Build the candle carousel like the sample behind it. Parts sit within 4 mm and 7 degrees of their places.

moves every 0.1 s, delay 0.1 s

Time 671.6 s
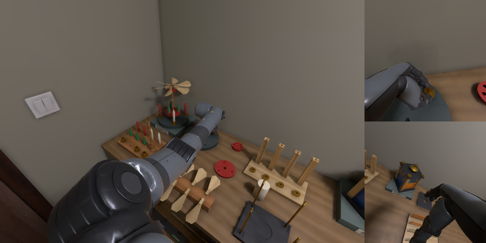C536 R639580249500600500582500558096t517487622i529606623m506607625r482607621e598540148 L547654435521597488475494403006t517469623i525439625m506456565r487459558e498595335 E554536

L500499499500501500500t500502500i500498500
L500493499t500503500i500498499
L498485499t500503500i500497500
L492479495t500504500i500495500m500500504r500501503
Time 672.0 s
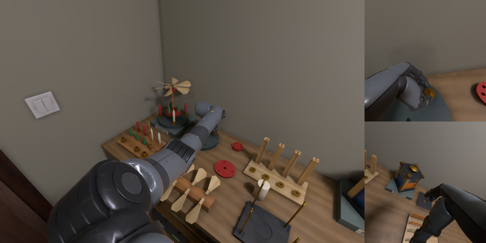C536 R639580249500600500582500558096t517487622i529606623m506607625r482607621e598540148 L547651435521597488474494404010t516472623i525436624m506456565r487459558e497596334 E554536

L484477488501502501500m500500506r500501505
L472481481503505502500t500503500m500500506r500501506
L461488476504508503500m500500505r500500505
L455495473505511504500i500499500m500500504
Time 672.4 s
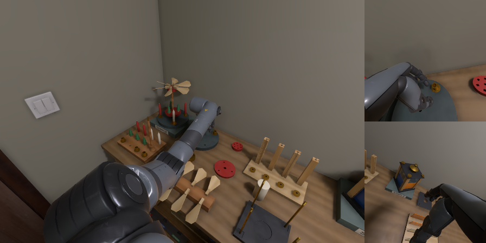C536 R639580249500600500582500558096t517487622i529606623m506607625r482607621e598540148 L535643428518598491469497405015t516476623i525432625m506456572r487460564e485608328 E554536

L454499472506514504500r500500502
L454502472506515505500
L453502472506514505500
L453502472506514505500
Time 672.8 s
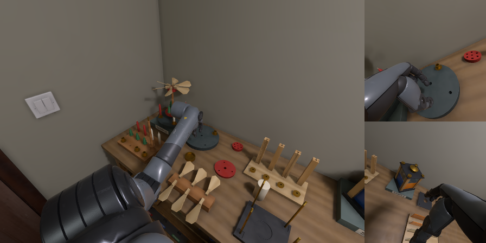C536 R639580249500600500582500558096t517487622i529606623m506607625r482607621e598540148 L515642416510599498450504413016t516476623i525431625m506456574r487460566e466618317 E554536

L453503472506514505500e461510471
L453503472507514504500e463507470
L453503472507515504500e462504469
L453502472506515505500
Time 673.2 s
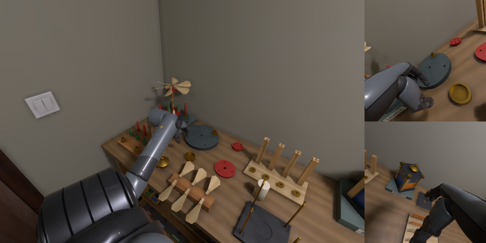C536 R639580249500600500582500558096t517487622i529606623m506607625r482607621e598540148 L494643404504600508433508427016t516476623i525431625m506456574r487460566e449621303 E554536

L453503472506514505500
L452503473506514505500
L452503474506514505500
L451504477507513504500
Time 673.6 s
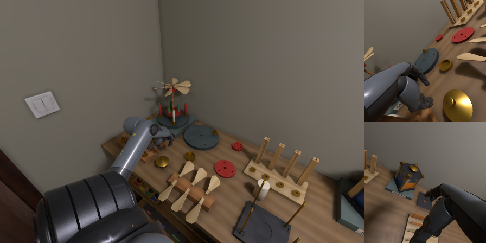C536 R639580249500600500582500558096t517487622i529606623m506607625r482607621e598540148 L473644393499598517418509443016t516476623i525431625m506456574r487460566e434619289 E554536

L451505481506513504500
L456506491504510503500
L464507503503506502500
L478507514502503501500
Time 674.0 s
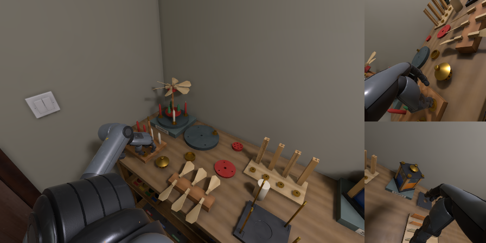C536 R639580249500600500582499558096t517487622i529606623m506607625r482607621e598540148 L456646389498597525411509456016t516476623i525431625m506456574r487460566e426615283 E554536

L491506519500502501500e503499518
L499503513
L500501504
hold
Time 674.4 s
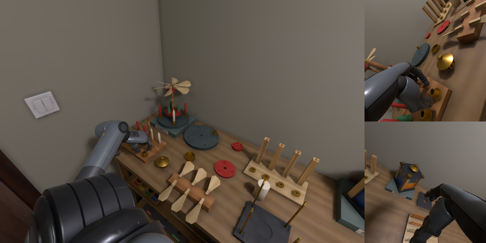C536 R639580249500600500582500558096t517487622i529606623m506607625r482607621e598540148 L452648394498597525409509459016t516476623i525431625m506456574r487460566e426614287 E554536

hold
L501505499
L501510499500500501500
L500511499
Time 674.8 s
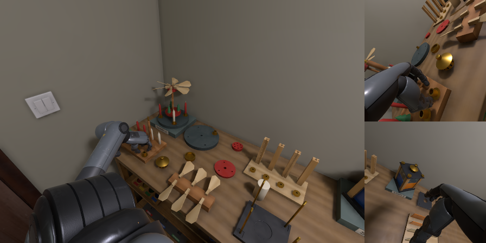C536 R639580249500600500582500558096t517487622i529606623m506607625r482607621e598540148 L452650394497597525409508459016t516476623i525431625m506456574r487460566e426614287 E554536

L500510499
L500506499
L500502500
hold
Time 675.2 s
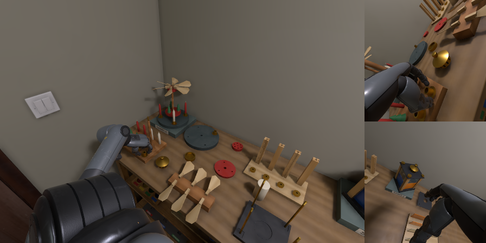C536 R639580249500600500582500558096t517487622i529606623m506607625r482607621e598540148 L452653394497597525409508459016t516476623i525431625m506456574r487460566e427615287 E554536

hold
Lt501497500i500501500
Lt500492500i499507500
Lt500489500i499511500
Lt500497500i500502500
Li500501500
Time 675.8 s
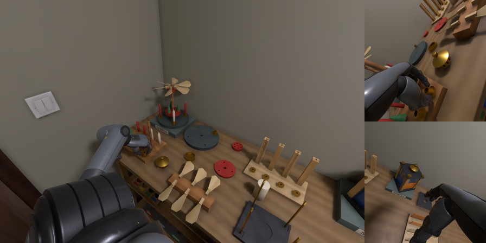C536 R639580249500600500582500558096t517487622i529606623m506607625r482607621e598540148 L452653394497597525409508459005t516469624i525438625m506456574r487460566e427615287 E554536

Lt501498499i500503499
Lt501494498i499508498m500500497r500500497
hold
L500499500m500500497r500500497
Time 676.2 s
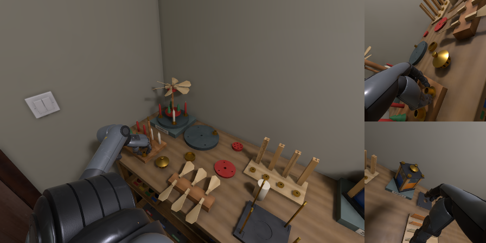C536 R639580249500600500582500558096t517487622i529606623m506607625r482607621e598540148 L452653394497597525409508459005t517469623i525439625m506456573r487460565e427615287 E554536

L500492500m500500497r500500497
L501485499t501495499m500500497r500500497
L505479493m500500497
L512476488500502500500m500500497r500500497
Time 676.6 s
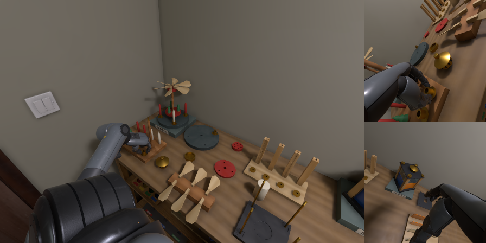C536 R639580249500600500582500558096t517487622i529606623m506607625r482607621e598540148 L452649393497597525409508458005t516469623i525439625m506456569r487460561e426614286 E554536

L524478490500506500500
L537482496500509500500m500500497r500499498
L546486502500511500500
L550490505500513500500
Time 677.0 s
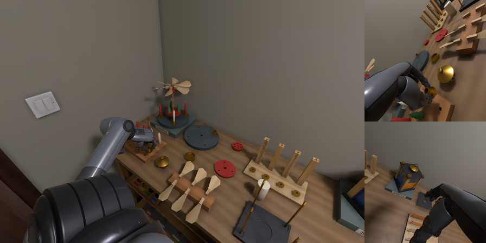C536 R639580249500600500582499558096t517487622i529606623m506607625r482607621e598540148 L465639390499597526406508468005t516469623i525439625m506456566r487459559e426613290 E554536

L552492507500514500500
L552493508500514500500
L551495509500514500500
L551498512500514500500
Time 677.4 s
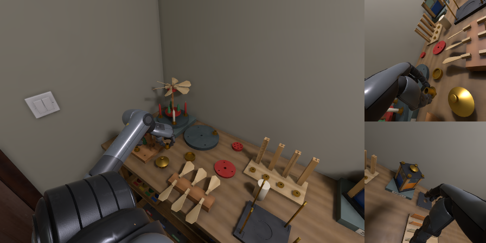C536 R639580249500600500582499558096t517487622i529606623m506607625r482607621e598540148 L488636393504597526401507488005t516469623i525439625m506456565r487459558e432612304 E554536

L550502515500513499500e527498534
L549506517501513499500
L547510520501514500500
L545513522500514500500
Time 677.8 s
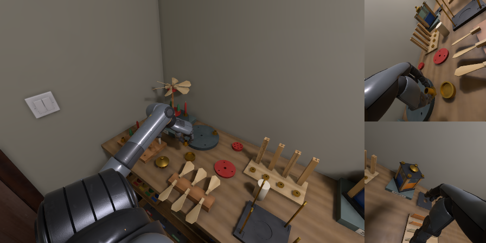C536 R639580249500600500582499558096t517487622i529606623m506607625r482607621e598540148 L510638400510597524401508509005t516469623i525439625m506456565r487459558e445610319 E554536

L542516523500512499500
L538517523501509499500
L529515518501505500500
L519511513501502500500
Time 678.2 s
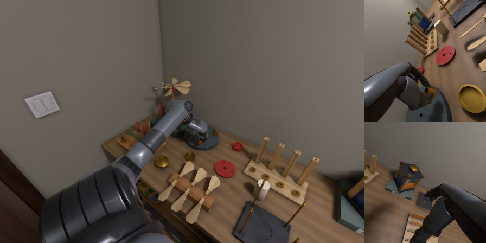C536 R639580249500600500582499558096t517487622i529606623m506607625r482607621e598540148 L528645410514597522403508525005t516469623i525439625m506456565r487459558e461605331 E554536

L509506506
L502501502
hold
hold
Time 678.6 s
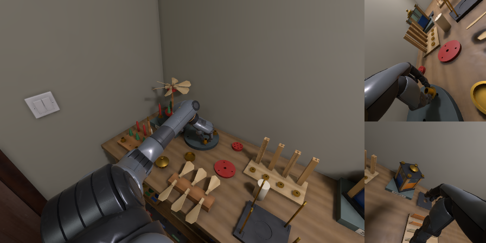C536 R639580249500600500582500558096t517487622i529606623m506607625r482607621e598540148 L531648412514597522404508526005t516469623i525439625m506456565r487459558e464604332 E554536

L500502500
L501504501499500499500
L500504501
L500503500
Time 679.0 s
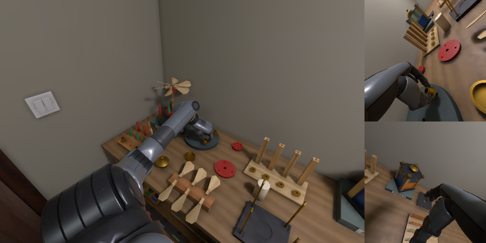C536 R639580249500600500582500558096t517487622i529606623m506607625r482607621e598540148 L532649413514597522404509526005t516469623i525439625m506456565r487459558e465604333 E554536

L500503500
L500505500
L500506500
L500507500
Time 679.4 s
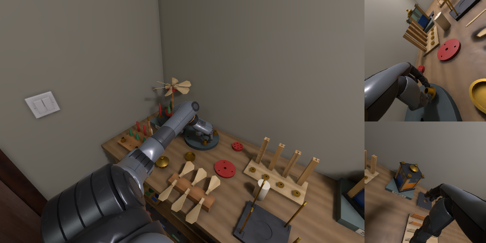C536 R639580249500600500582500558096t517487622i529606623m506607625r482607621e598540148 L532651413515597521404509526005t516469623i525439625m506456565r487459558e465604332 E554536

L500505500
L500503499
hold
L500501500
